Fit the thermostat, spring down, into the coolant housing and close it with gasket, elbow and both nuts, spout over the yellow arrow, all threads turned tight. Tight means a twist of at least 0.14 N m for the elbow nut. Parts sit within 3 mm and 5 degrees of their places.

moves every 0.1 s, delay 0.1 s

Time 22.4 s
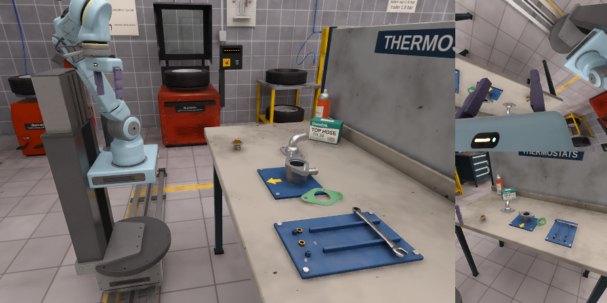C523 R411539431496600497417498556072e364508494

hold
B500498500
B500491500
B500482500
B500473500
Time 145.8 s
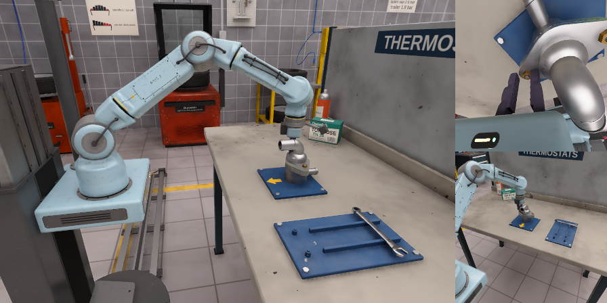C523 R552593453500600500485500401020e477512464

R504501499500451500500
R505500499501442500500
R504499501501441500500
R504499502500441500500
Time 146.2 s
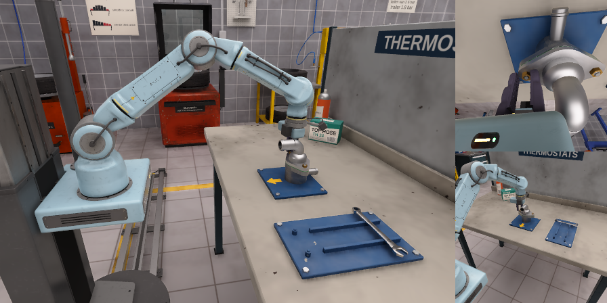C523 R554593453500600500554500416020e478511456

R503500504500442499500
R502500505500441499500
R501499504500445500500
R501500504500453500500
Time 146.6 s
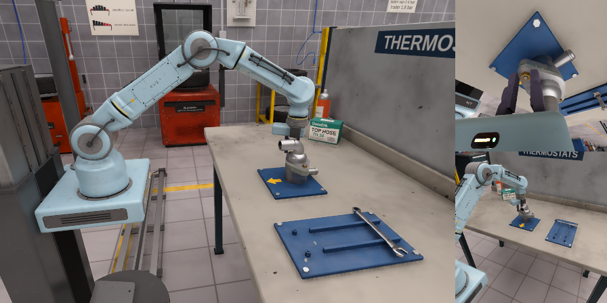C523 R555593455500600500599500488020e479511450

R499500503500464500500
R497500501500477500500
R497500500500489500480
hold
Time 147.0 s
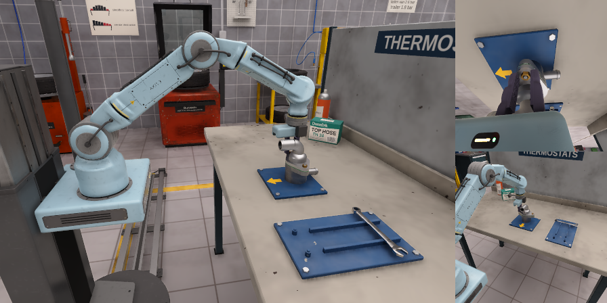C523 R554593456500600500595500533020e479510447

hold
hold
R500500500
hold
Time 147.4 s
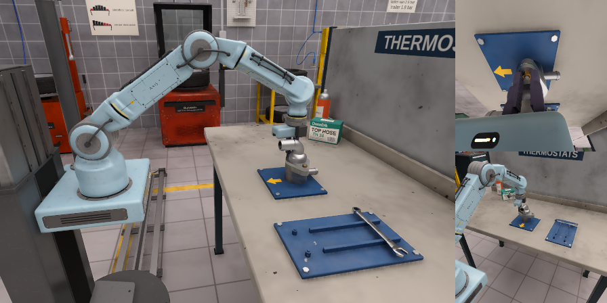C523 R554593456500600500593500536013e479510447

R500500500500505500500
R500500499500526500500
R500500498500546501500e499501508
R499500497500555501500
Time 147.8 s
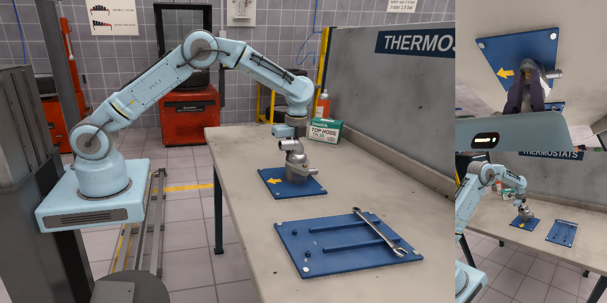C523 R554593455500600500599500510013e479510449

R499500497500558501500
R498501498500559501500
R497501498500559500500
R497501499500559500500
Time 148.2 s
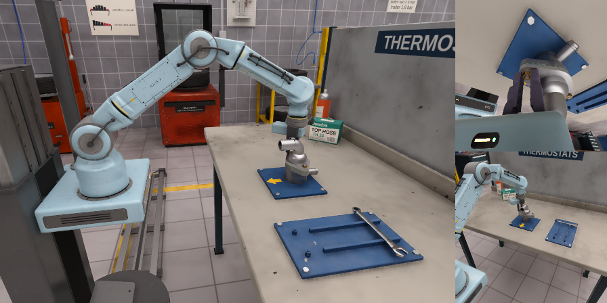C523 R554593454500600500572500430013e478511456

R496501500500557500500
R497501500500548500500
R498501501500537500500
R498501501500524500500
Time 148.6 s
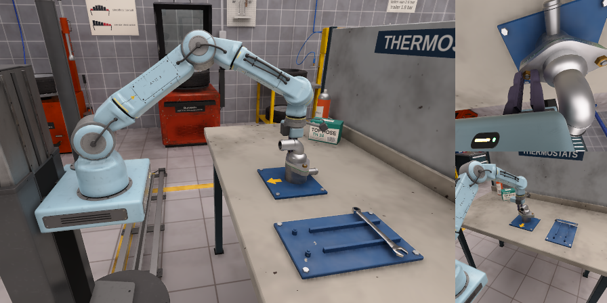C523 R553593453500600500501500400012e477512463

R499501501500512500500
hold
hold
R500501501501500501510
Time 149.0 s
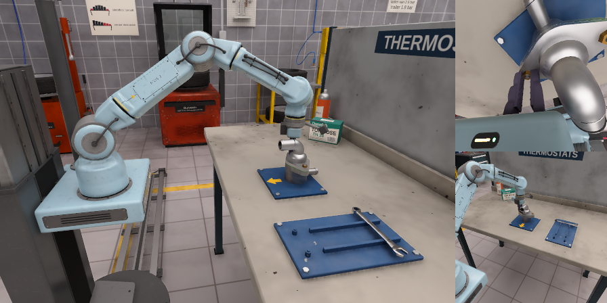C523 R552593453500600499484500401012e477512464

R500501501501500501508
R500501501500499500500
hold
R500500501500495500500
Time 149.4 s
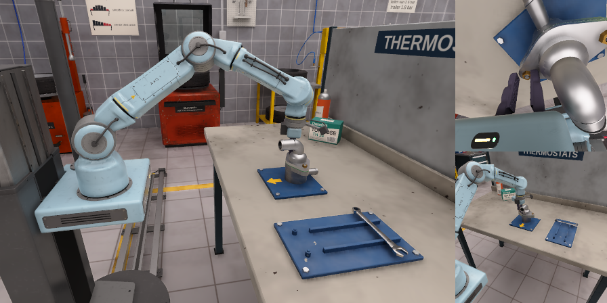C523 R552593453500600500484500401020e477513464

R502500500501475500500
R503500499501453500500e503495479
R504500499500443499500
R505500501500441499500
